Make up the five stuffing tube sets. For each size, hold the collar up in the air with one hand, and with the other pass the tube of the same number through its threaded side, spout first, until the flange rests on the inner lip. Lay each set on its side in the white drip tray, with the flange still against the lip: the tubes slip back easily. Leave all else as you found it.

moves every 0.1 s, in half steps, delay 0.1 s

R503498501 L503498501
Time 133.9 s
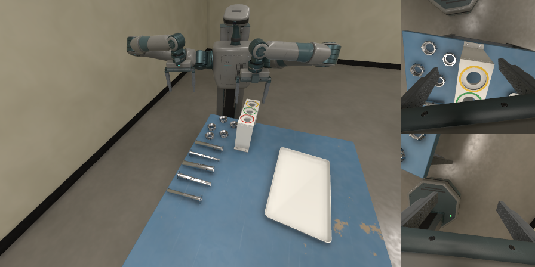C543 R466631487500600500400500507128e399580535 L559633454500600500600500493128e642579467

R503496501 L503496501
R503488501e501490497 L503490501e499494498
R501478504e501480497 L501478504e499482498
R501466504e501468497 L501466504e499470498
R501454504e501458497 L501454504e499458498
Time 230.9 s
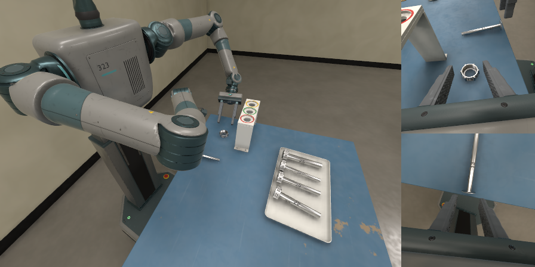C543 R477656399500600500470500405047e486567317 L526656438477554419404500528064e511557542

hold
hold
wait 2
R500498500
hold
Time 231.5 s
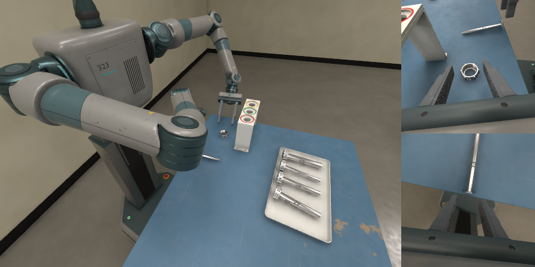C543 R477656399500600501471501404047e486568317 L526656438477555419404500527064e511557542

hold
R498500501
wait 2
R501512497499500498497 L493508488
R507526495499500498496 L491520478
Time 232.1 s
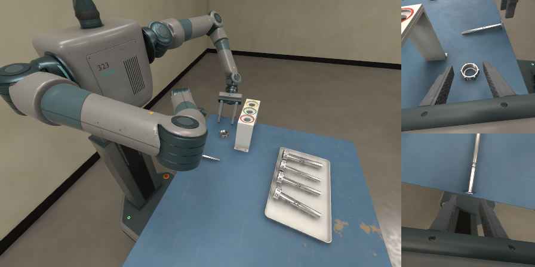C543 R477657399500600501471501404047e486568317 L526656438477555419404500527064e511557542

R510544494 L488536470
R510554494 L488546470501500502500
R507554497 L489550477
R501548497 L491546482
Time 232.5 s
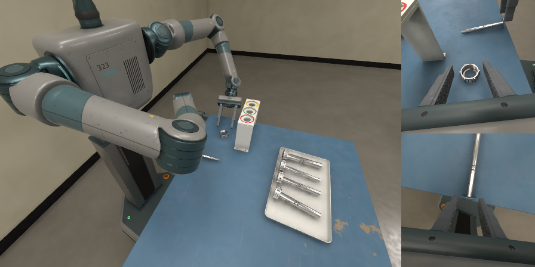C543 R479662398500600500471500404043e485571317 L525661434477554419404500527064e514561540

R499538498 L494538490
R497526499497500499503 L495526493e516516485
R497516499
L497506497
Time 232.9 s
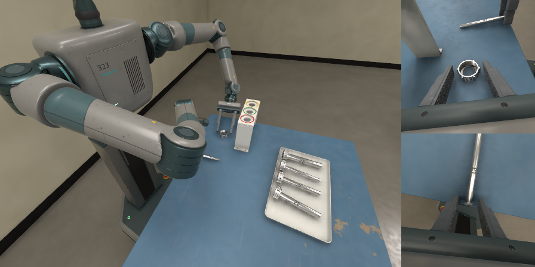C543 R480669398500600500471500404043e485576317 L524667432477554419404499527064e516566537

R498502501500500500500 L497502499
R498500501502500499497 L497500499499500498460
R498498501502500499496 L498498501499500498460
R497498499 L498500501500500500460
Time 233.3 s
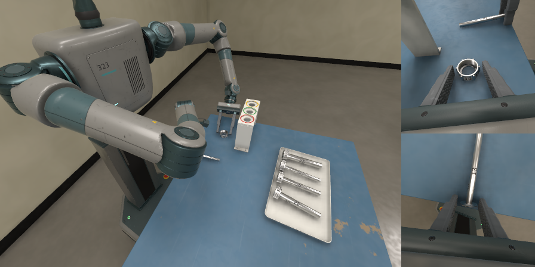C543 R480670398500600499471499404043e485577318 L524669432477554419404499527052e517566536

R497498499500500500497 L498500501500500500490
L497500499500500500490
R497500499500500500497 L497500499502500499490
hold
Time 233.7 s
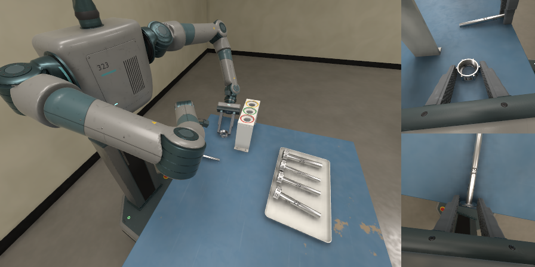C543 R480670398500600500470500404039e484577318 L524669432477554419404500527051e517566536

R498500501500500500497
hold
hold
R497498499500500500496
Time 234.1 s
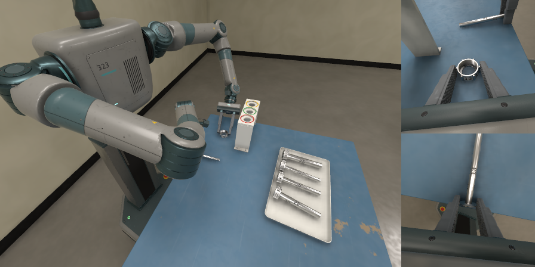C543 R480670398500600500471500404036e484577318 L524669432477554419404499527051e517566536

R497498499500500500509
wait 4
R500482500 L498492501
R502462499 L498484501499498498500
R504432499e510446492 L498466501
R503410497 L498448501499500498500
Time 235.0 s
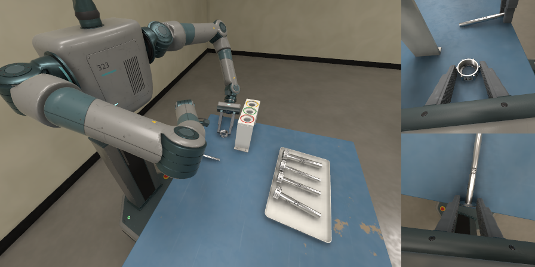C543 R480668398500600500470500404036e485575318 L524668432477555420404500527051e517566536

R505384496 L498422501
R507368495500500500500 L500400500500506500500
R509354494 L501380497498510501500
R510350494 L504368494498512501500
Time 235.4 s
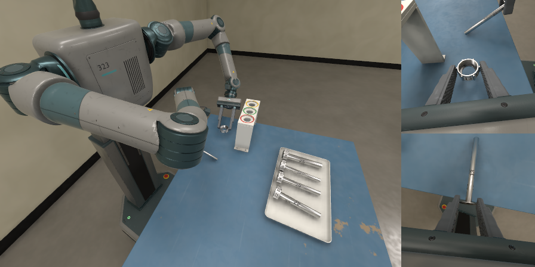C543 R481652398500600500470500404036e486563316 L525658432477555420404500527051e514560540

R510348494 L508362488498514501500
R512348493 L512358480500516500500
R514348492501506502500 L514360469500518500500
R517348489503512503500 L516366457500518500500
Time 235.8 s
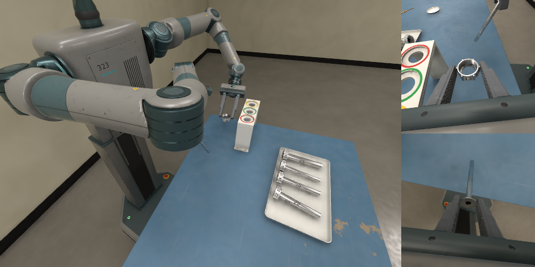C543 R483629397500600500470500405036e486547313 L526637431471555421406500534051e508552544

R524350484505520507500e474410472 L520380441500518500500
R532354477506526509500e470418467 L522396425498518501500
R544360470506530510500e466426464 L524418407498520501500
R556366461509532512500 L525440394498520501500
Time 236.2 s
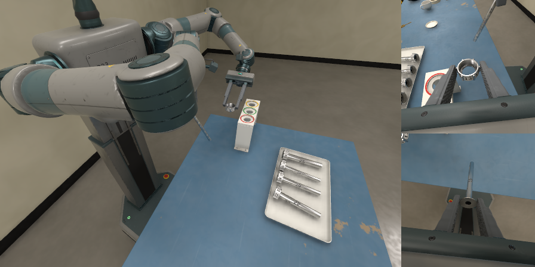C543 R487605395498600502462501407036e482532309 L529618423463555425410500544051e511553542

R569378452509534512500 L524468379500520500500e604554404
R581392443508534510500 L519492368499518498500
R592408434506532510500 L511512363499518498500
R601424428506532509500 L504526361499518498500
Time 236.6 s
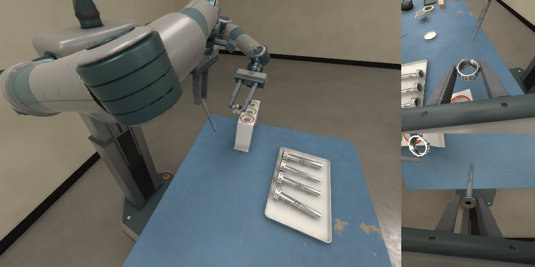C543 R496587389493600507448502415036e476523302 L533611408456554429415500552051e527561528

R606442426506532509500 L494534363499518498500
R608458425506530509500 L482536367500516500500
R598478432505528507500 L471530382499514498500e559538381
R584496439505526507500 L464520398499512498500
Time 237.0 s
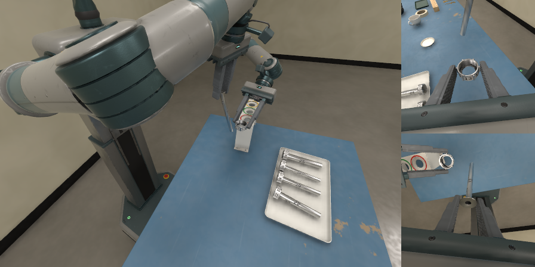C543 R515575377488598513432501426036e474522300 L534616383448554434422500562051e541570508

R560508455503522503500 L463508422499510498500
R538514470501516502500 L466498445499508498500
R519510484500510500500 L475496469500506500500
L483496485
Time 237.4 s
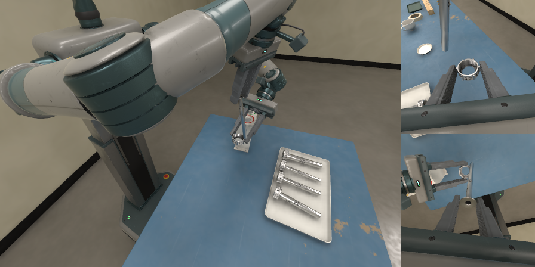C543 R527575369486598517423500436036e475524300 L530619369444555438426500567051e547573494

hold
hold
hold
R490496508510500509500
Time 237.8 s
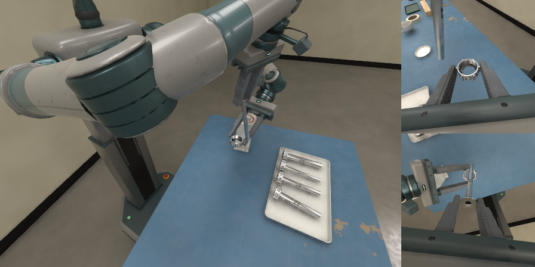C543 R528576368486598517422500437036e475525300 L528618367443555439427500568051e548574492

R486494514521500515500
R486494514531500524500
R491494506534500527500e513548501
R497500497531500524500e514546503
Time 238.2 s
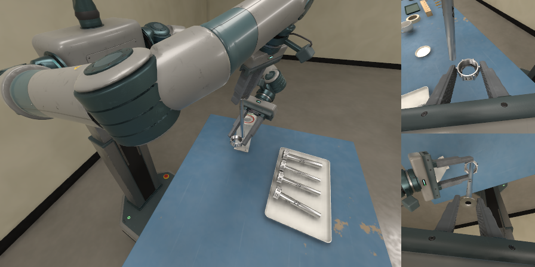C543 R527575370478594527422500437036e476528299 L528618367443555439427500568051e548574491

R500508494524498518500
R500522496
R497536497
R496544500
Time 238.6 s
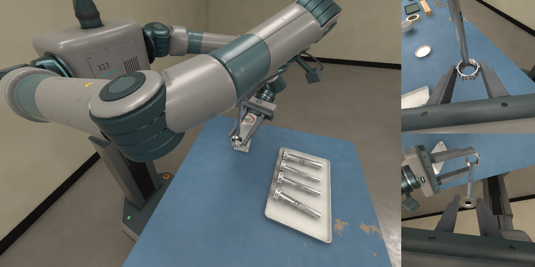C543 R527577369469587539422500437036e477535299 L528619367443555439427500568051e548574492

R496550500
R497552499
R497558499
R497572499
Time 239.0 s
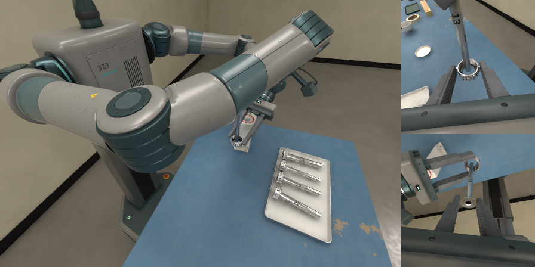C543 R527584369468587539423500437036e478540298 L528618367443555439427500568051e548574492

R496586500
R496600500
R496604500e502560499
R496598500e500556500
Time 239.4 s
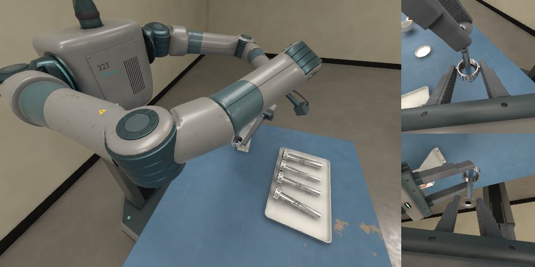C543 R527599369468587539423500437036e478548297 L528618367443555439427500568051e548574492

R496584500e501544502
R496566500
R496548500500500500510
R497526499500502500506
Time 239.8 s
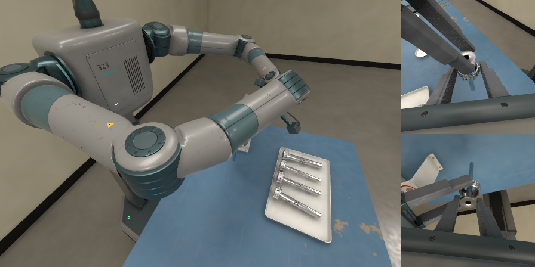C543 R527611369468587539423500437036e477556296 L528619367443555439427500568051e548574492

R497512499
hold
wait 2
R495484498
R491468495
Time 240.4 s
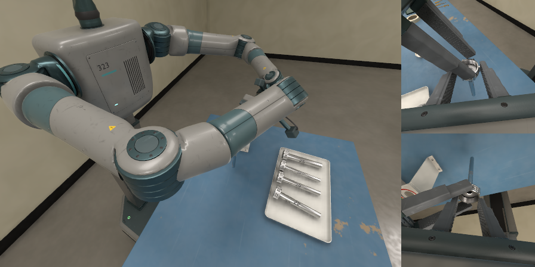C543 R527615369468586539422500437042e477558296 L528619367443555439427500568051e548574492

R485450489 L499496498
R477446481499500498505 L502496495
R469454469497500497500 L513496484499496498500
R461468460497500497500 L527496470499494498500
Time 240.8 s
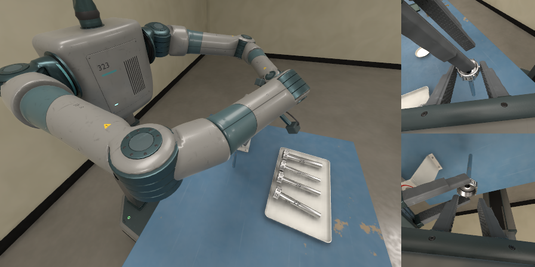C543 R526609368469587539422500437044e476555294 L528618367443555439427500568051e548574491

R448478443494498496500 L549496449497490497500
R436480429491498493500 L568496433497488497500
R425482411488500492500 L586494417496484495500e520506430
R417482404487500490500 L597494406495482493500e521502421
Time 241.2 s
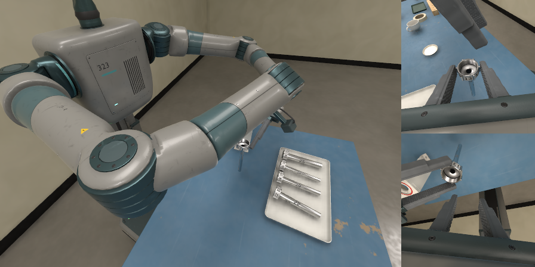C543 R519605360471589536422500437047e470551285 L535618361446554436424501565051e550575486

R417486397487500488500 L603494400495478493500
R418488395485500489500 L604496399493478494500
R421494396485500489500e406476425 L606500398493476494500
R424500394483500489500 L606502398493476492500
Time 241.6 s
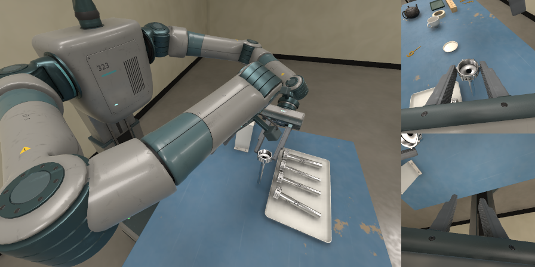C543 R507603344477593530422501437047e456548271 L551618346454554430418505557051e553576474

R427506395482500488500 L608506398494474491500
R431510394480498486500 L606510398494474490500
R433518395479500485500 L604518399492472490500
R437526398479500485500 L601526402492468490500
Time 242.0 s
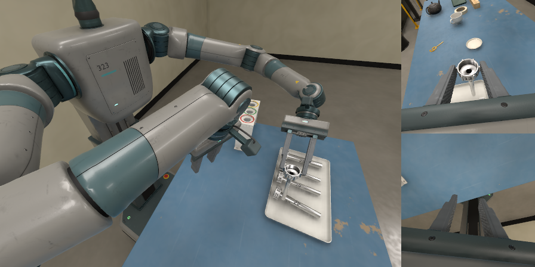C543 R496604327484597521422501437047e440545260 L568619330465553423412510547051e554577459

R445532410478500483500 L594538412492468490500
R453538424476500483500 L584544424492468490500
R468538446479500485500 L565548442492470490500e487528440
R478534466480500486500e467504487 L546548458493474492500
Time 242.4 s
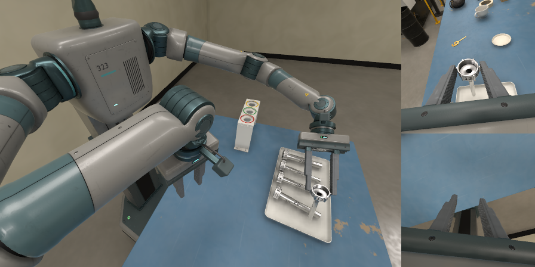C543 R487608312494599509422501437047e425546253 L584624315480551416406516532051e553581445

R489522483 L522538474497490488500
R493512494491500493500 L502524484503506486500
R497504499 L487512490510524481500
L478508494514534480500
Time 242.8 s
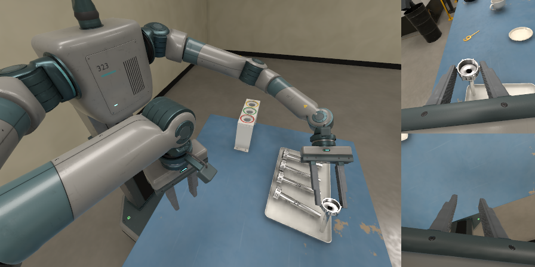C543 R485613307500600501422500437047e421546251 L589631309490550414405521524051e552584439

L470506495517540476500
L469506497517540476500
L467506498518540474500
L466506500518540474500
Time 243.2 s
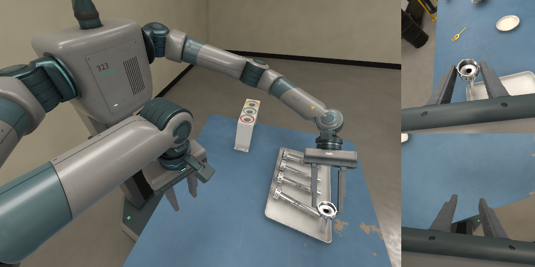C543 R485613307501600500422501437047e421546251 L586633308481557420413529541051e551581431

L465508503518540474500
L465508505518542474500
L466512507518540474500
L467512509518540474500
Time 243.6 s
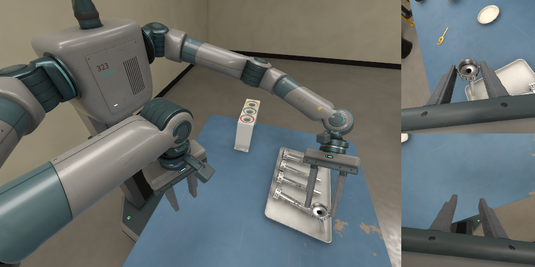C543 R485613307501600500422500437047e421546251 L581635308473569433432535564051e550577423

L466514511517540472500
L466514513517540472500
L467516515516538470500
L468518517518538469500
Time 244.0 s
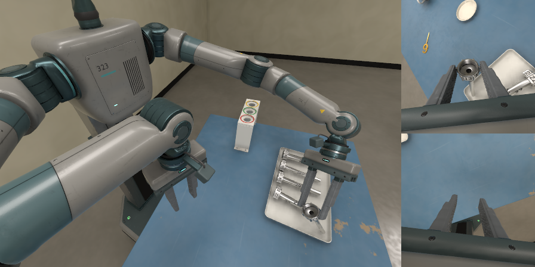C543 R485614307501600500422500437047e421546251 L576637309470579446453537580051e549573416

L469520519517536467500
L469520521515536468500
L468524523515536468500
L471526524515536466500
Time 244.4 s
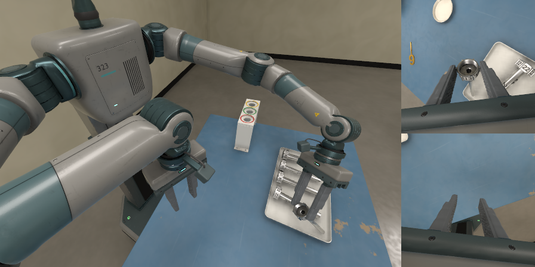C543 R485613307501600500422501437047e421546251 L571641311475588460477535591051e548569414

L471528524514534464500
L472530526514532464500
L475534529513532463500
L477534530511530461500
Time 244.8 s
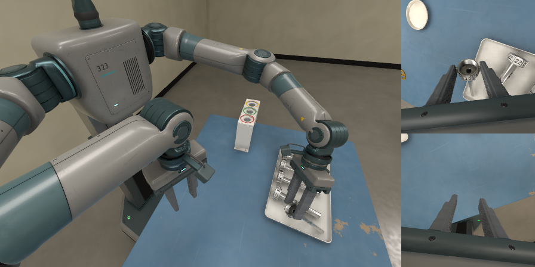C543 R485613307501600500422501437047e421546251 L567646314486595471501530596051e549567414

L477538530510530460500
L477542530507528458500
L479546530505526457500
L481548529502522456500
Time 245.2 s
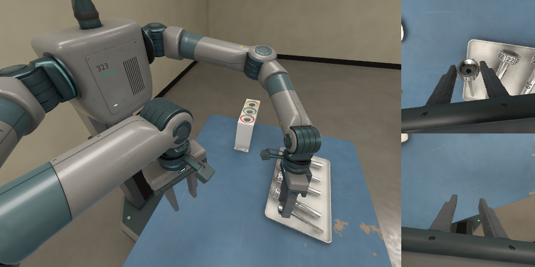C543 R485613307501600500422501437047e421546251 L563652318503597478523521595051e550564416

L485552527500518455500e499504498
L486552525497516454500e497512499
L489544521493512454500e497518497
L489532517489510455500e496526501
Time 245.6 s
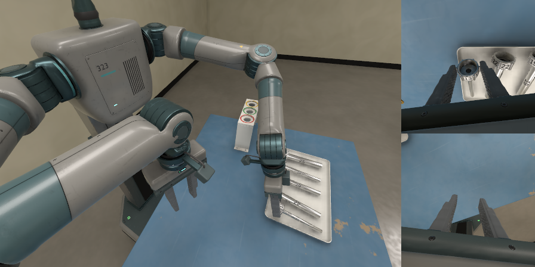C543 R485613307501600500422501437047e421546251 L561661322525594477537513592051e550564417

L492518512488506464500e496526501
R499498503 L492506507490504474500e497518497
L491502506e497516499
L493502505497500493510e497512499
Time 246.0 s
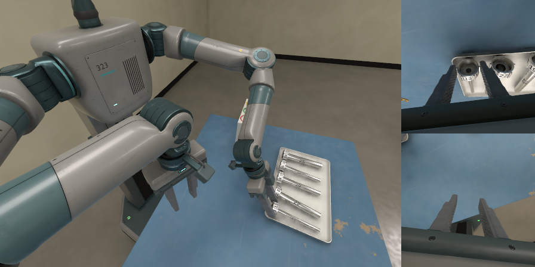C543 R485613307501600500422501437047e421546251 L560665324543585471543509590051e550568418

L495502504499500496508e497510497
Le498502494
L499500503500500500500
hold
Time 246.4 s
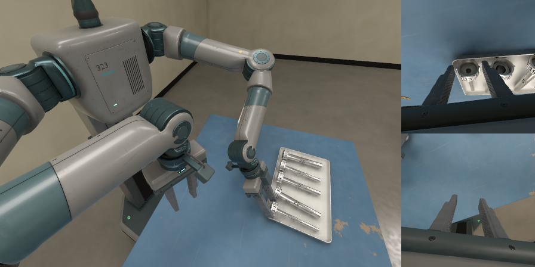C543 R485614307501600500422501437047e421546251 L559666325546583469544509589059e550569418

hold
hold
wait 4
R500498506 L500498504
hold
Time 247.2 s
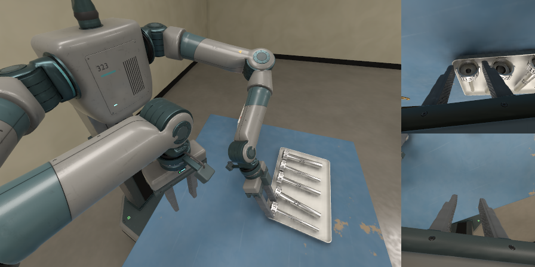C543 R485614307501600500422501437047e421547251 L559666325546584470544509590059e550568417

hold
hold
hold
L490482508
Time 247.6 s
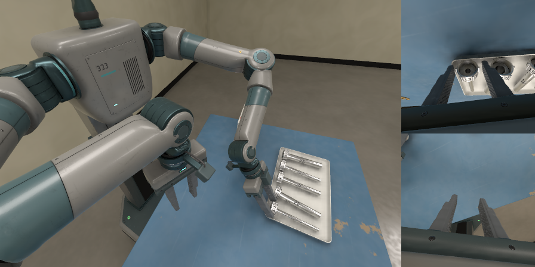C543 R485614308501600500422501437047e421547251 L560666325546584470544509590059e550568417

L481464516
L466436524
L457412532
L453388533
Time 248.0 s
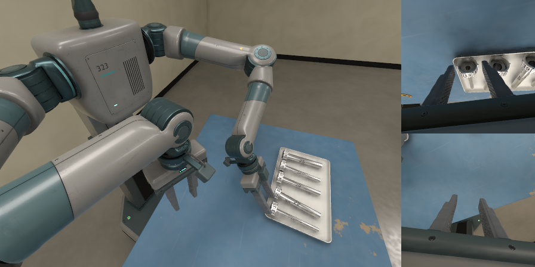C543 R485614307501600500422501437047e421547251 L557662327546584470544509589059e551566419

L453376533500500500505
L460378529
L467388526
L475408518
